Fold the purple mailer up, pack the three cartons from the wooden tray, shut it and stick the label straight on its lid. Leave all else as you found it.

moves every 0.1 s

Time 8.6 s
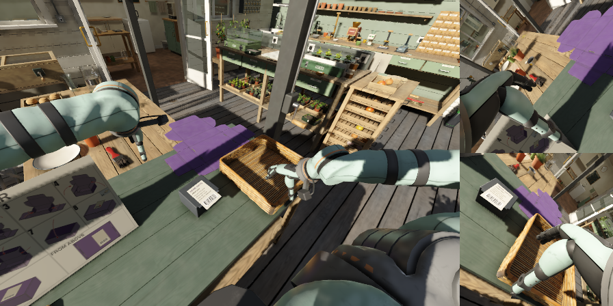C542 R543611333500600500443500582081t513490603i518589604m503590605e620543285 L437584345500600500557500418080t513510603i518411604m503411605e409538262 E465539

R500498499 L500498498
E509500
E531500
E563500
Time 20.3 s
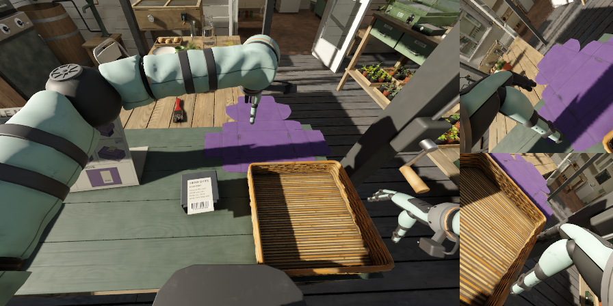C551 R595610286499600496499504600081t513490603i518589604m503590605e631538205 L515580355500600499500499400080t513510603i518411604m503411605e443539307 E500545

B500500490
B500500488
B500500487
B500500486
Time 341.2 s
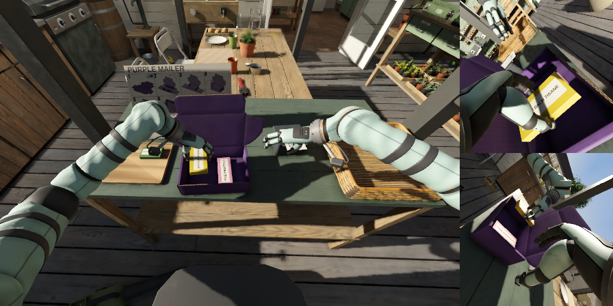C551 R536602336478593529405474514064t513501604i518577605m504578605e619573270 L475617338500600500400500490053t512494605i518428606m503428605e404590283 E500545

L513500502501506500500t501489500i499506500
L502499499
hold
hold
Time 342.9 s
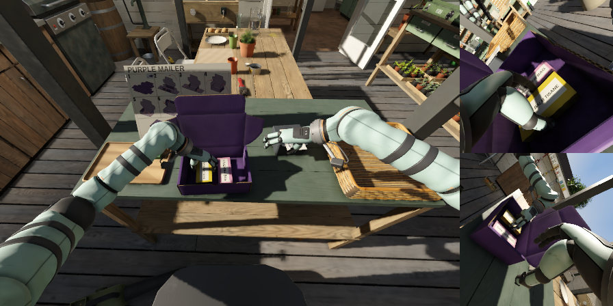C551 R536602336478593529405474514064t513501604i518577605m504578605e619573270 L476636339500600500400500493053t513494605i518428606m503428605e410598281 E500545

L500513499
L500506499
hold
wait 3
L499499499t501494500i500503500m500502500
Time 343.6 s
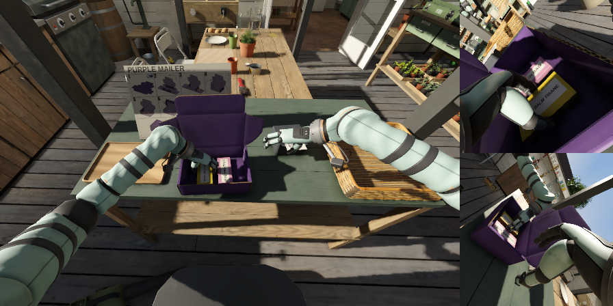C551 R536602336478593529405474514064t513501604i518577605m504578605e619573270 L476639339500600500400500493053t513494605i518428606m503428605e411599280 E500545

Lt500499500i500501500m500501500
Lt500501500i500499500m500499500
Lt500502500i500498500m500498500
Lt500502500i500497500m500497500
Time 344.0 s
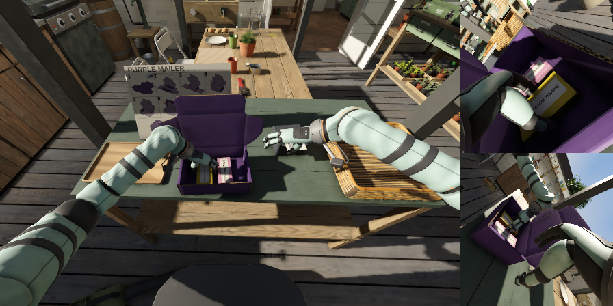C551 R536602336478593529405474514064t513501604i518577605m504578605e619573270 L476639339500600500400500493057t513496605i518426606m503427605e411599280 E500545

Lt500502500i500497500m500497500
Lt500503500i500497500m500497500
Lt500502500i500497500m500496500
Lt500502500
Li500498500
L500498499
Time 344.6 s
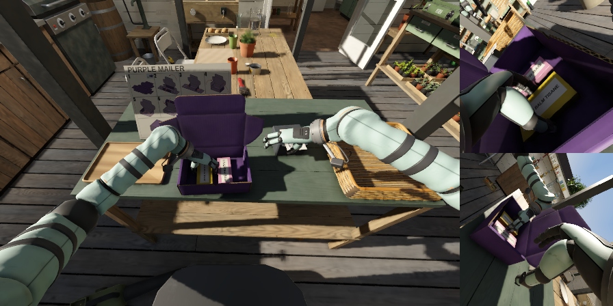C551 R536602336478593529405474514064t513501604i518577605m504578605e619573270 L476639339500600500400500493065t513500605i518422606m503422605e411599280 E500545

L500497499
Lm501500500
L499497499
L499490499
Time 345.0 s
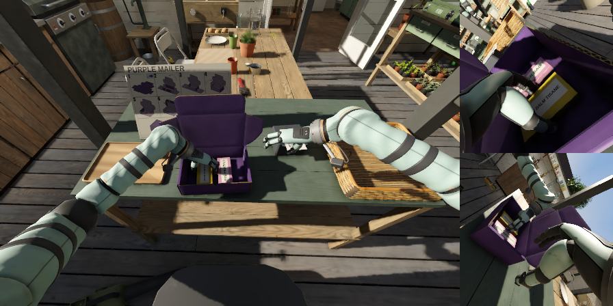C551 R536602336478593529405474514064t513501604i518577605m504578605e619573270 L476639339500600500400500493066t513500605i518422606m504422605e411599280 E500545

L500477499e498494505
L500466499e496489508
L499459499
L495461498500497500500
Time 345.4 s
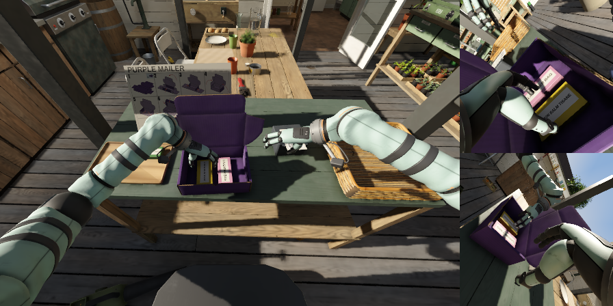C551 R536602336478593529405474514064t513501604i518577605m504578605e619573270 L476626339500600501400500493066t513500605i518422606m504422605e408594283 E500545

L489471496500492500500
L484481495500488499500
L481488494499484499500
L478493494499482500500
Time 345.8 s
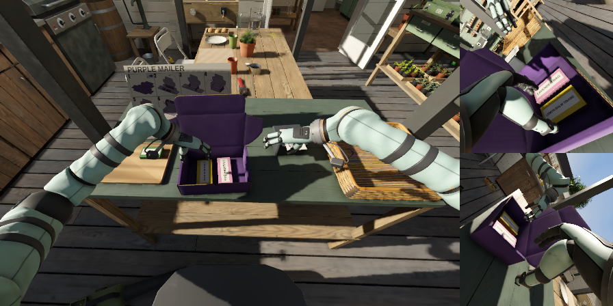C551 R536602336478593529405474514064t513501604i518577605m504578605e619573270 L469617337500600500403500475066t513500605i518422606m504422605e400591280 E500545

L477494494500482500500
L477495495500482500500
L477496495500482500500e484501482
L477496495500482500500e486501483
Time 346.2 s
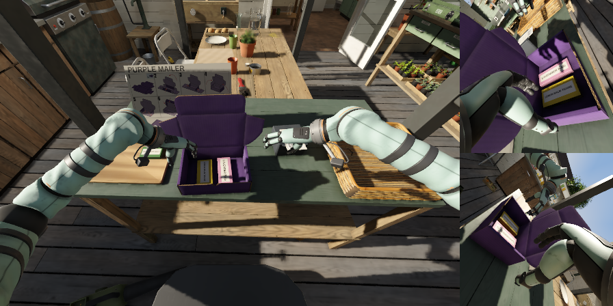C551 R536602336478593529405474514064t513501604i518577605m504578605e619573270 L460615335500600500414500450066t513500605i518422606m504422605e392590272 E500545

L477497497500482500500
L478498499500482500500
L479498500500482500500
L479499503500482500500
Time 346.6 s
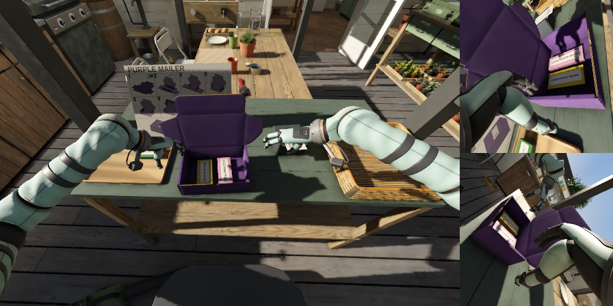C551 R536602336478593529405474514064t513501604i518577605m504578605e619573271 L450615335500600500431500428066t513500605i518422606m504422605e386589266 E500545

L479501506500482500500
L476503510500482500500
L474504515500482501500
L473506520500482501500
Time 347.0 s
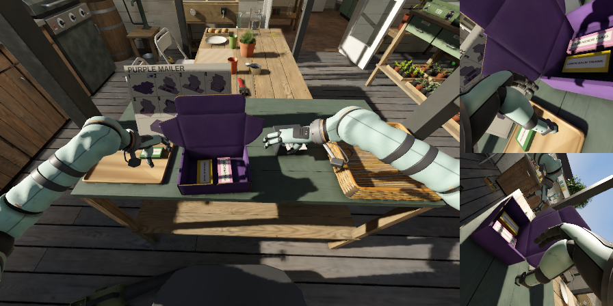C551 R536602336478593529405474514064t513501604i518577605m504578605e619573271 L439616340500600500453500412066t513500605i518422606m504422605e384589263 E500545

L473509524501481500500e507507504
L475511528501481500500e511509507
L476511530500482500500e513506512
L476511531500482501500
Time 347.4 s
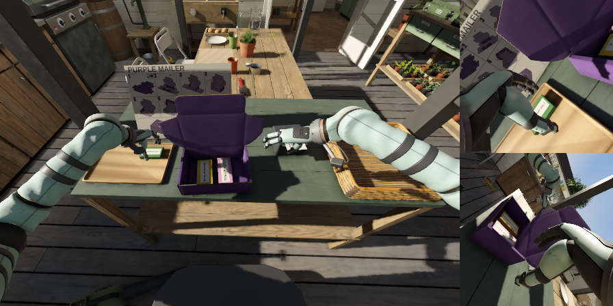C551 R536602336478593529405474514064t513501604i518577605m504578605e619573271 L429621350501600500477500403066t513500605i518422606m504422605e387591266 E500545

L475512532501482501500
L481508524501486501500
L492503511501493501500
hold
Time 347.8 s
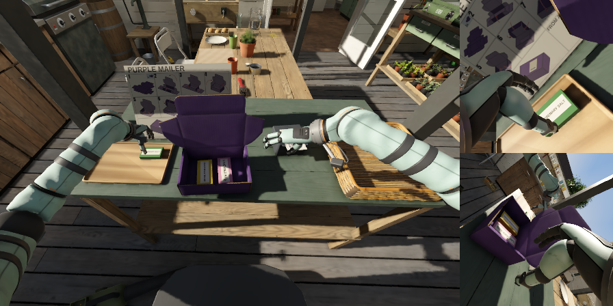C551 R536602336478593529405474514064t513501604i518577605m504578605e619573270 L420626362500600500500500400066t513500605i518422606m504422605e392592270 E500545

hold
hold
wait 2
L501498499
hold
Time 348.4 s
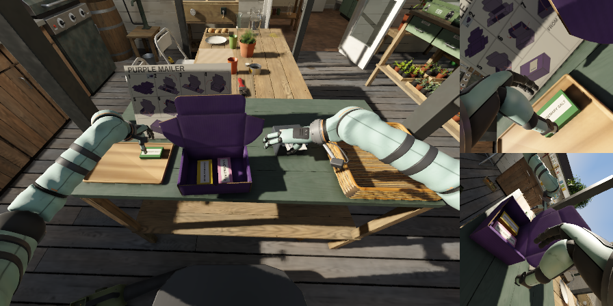C551 R536602336478593529405474514064t513501604i518577605m504578605e619573270 L420625362500600500500500400066t513500605i518422606m504422605e392592270 E500545

hold
hold
L498510498500499500500t500499500m500501500
L495522498t500495500i500503500m500502500
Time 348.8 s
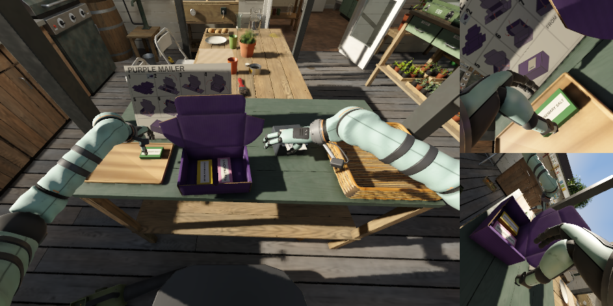C551 R536602336478593529405474514064t513501604i518577605m504578605e619573270 L420629362500600500500500400065t513499605i518422606m504422605e392593270 E500545

L495524498500499500500t500499500i500499500m500501500
L496520498500499500500t500501500i500500499m500499500
L498517498i500499500m500499500
L500514498
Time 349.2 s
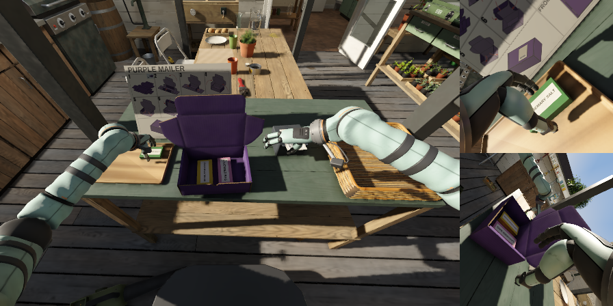C551 R536602336478593529405474514064t513501604i518577605m504578605e619573270 L418638361500600500501500400065t513499605i518422605m504422605e393596268 E500545

L500507499
L500501499
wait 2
Lt500499500i500501500m500503500
Lt500493500i500507500m500508500
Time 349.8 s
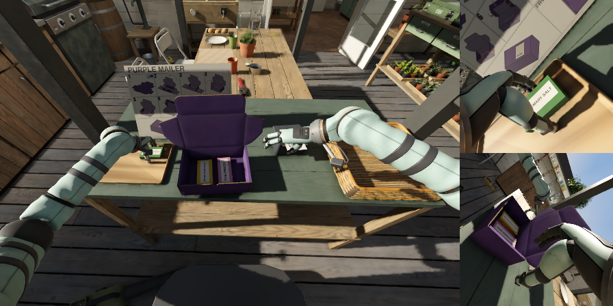C551 R536602336478593529405474514064t513501604i518577605m504578605e619573270 L418640361500600500501500400065t513499605i518422606m504422605e394597268 E500545

Lt500490500i500510500m500510500
Lt500498500i500499500m499500500
Lt500493500i500503500m500502500
Lt500490499i500505499m500503499
hold
